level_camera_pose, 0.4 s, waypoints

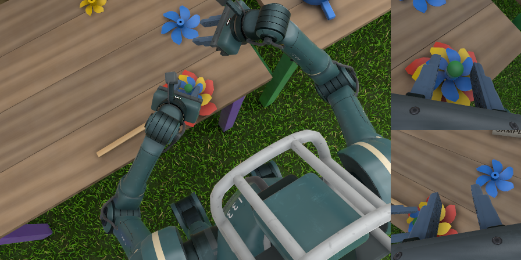R 18 895 436, -66 71 25, 35 0 94, 40. L -19 998 331, 24 70 67, 95 -2 -33, 40. Base. Camera 1119, 0 98 22, 100 0 0
R504724359434571525535500594040 L495749333524570567595498467040 B500500500

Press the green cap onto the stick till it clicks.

R505724359434571525536500593040 L482738325525571566594498467040
